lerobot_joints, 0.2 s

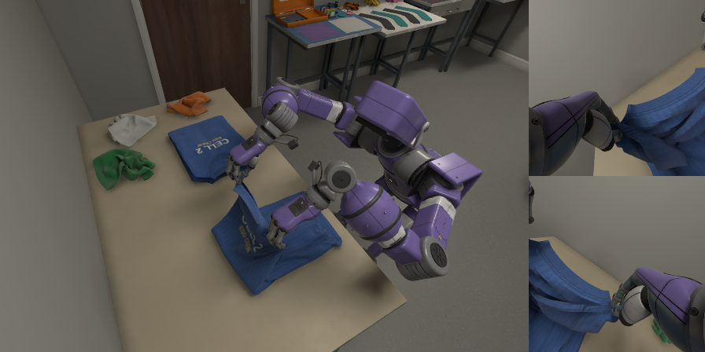R joints 152 36 -86 95 -112 81 -121, 644 -111 1022, 21 0 -98, 98 0 21, 0, tips 15 47 121, 23 55 125, 5 54 124, -12 50 122. L joints 133 33 -59 95 54 -95 50, 646 117 1023, 21 0 -98, -98 0 -21, 0, tips 15 -46 120, 19 -59 126, 4 -58 125, -12 -51 122. Torso joints 225. Base. Camera 892 464 1697, -34 -59 -73, -88 48 2
{"right_j1.pos": 151.6, "right_j2.pos": 36.4, "right_j3.pos": -85.6, "right_j4.pos": 94.7, "right_j5.pos": -111.8, "right_j6.pos": 80.9, "right_j7.pos": -120.8, "right_grip.pos": 0, "right_thumb_x.pos": 15.4, "right_thumb_y.pos": 47.1, "right_thumb_z.pos": 120.8, "right_index_x.pos": 22.5, "right_index_y.pos": 54.7, "right_index_z.pos": 125.2, "right_middle_x.pos": 4.5, "right_middle_y.pos": 54.3, "right_middle_z.pos": 124.0, "right_ring_x.pos": -12.4, "right_ring_y.pos": 49.6, "right_ring_z.pos": 121.5, "left_j1.pos": 133.3, "left_j2.pos": 32.6, "left_j3.pos": -59.1, "left_j4.pos": 94.7, "left_j5.pos": 54.3, "left_j6.pos": -95.3, "left_j7.pos": 50.2, "left_grip.pos": 0, "left_thumb_x.pos": 15.2, "left_thumb_y.pos": -46.4, "left_thumb_z.pos": 120.5, "left_index_x.pos": 19.2, "left_index_y.pos": -58.8, "left_index_z.pos": 126.0, "left_middle_x.pos": 3.7, "left_middle_y.pos": -57.7, "left_middle_z.pos": 124.9, "left_ring_x.pos": -12.2, "left_ring_y.pos": -51.2, "left_ring_z.pos": 121.7, "t1.pos": 225.1, "forward.pos": 0.0, "left.pos": 0.0, "turn_left.pos": 0.0}

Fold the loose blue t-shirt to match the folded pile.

{"right_j1.pos": 151.6, "right_j2.pos": 36.4, "right_j3.pos": -85.6, "right_j4.pos": 94.6, "right_j5.pos": -111.8, "right_j6.pos": 80.9, "right_j7.pos": -120.8, "right_grip.pos": 0, "right_thumb_x.pos": 20.0, "right_thumb_y.pos": 73.6, "right_thumb_z.pos": 105.1, "right_index_x.pos": 19.1, "right_index_y.pos": 33.3, "right_index_z.pos": 114.6, "right_middle_x.pos": 5.0, "right_middle_y.pos": 45.0, "right_middle_z.pos": 119.7, "right_ring_x.pos": -12.4, "right_ring_y.pos": 49.6, "right_ring_z.pos": 121.5, "left_j1.pos": 133.3, "left_j2.pos": 32.5, "left_j3.pos": -59.1, "left_j4.pos": 94.6, "left_j5.pos": 54.3, "left_j6.pos": -95.3, "left_j7.pos": 50.2, "left_grip.pos": 0, "left_thumb_x.pos": 20.0, "left_thumb_y.pos": -71.8, "left_thumb_z.pos": 106.2, "left_index_x.pos": 19.6, "left_index_y.pos": -34.7, "left_index_z.pos": 115.0, "left_middle_x.pos": 4.6, "left_middle_y.pos": -47.0, "left_middle_z.pos": 119.5, "left_ring_x.pos": -12.2, "left_ring_y.pos": -51.8, "left_ring_z.pos": 121.7, "t1.pos": 225.1, "forward.pos": -14.9, "left.pos": 0.8, "turn_left.pos": 0.0}
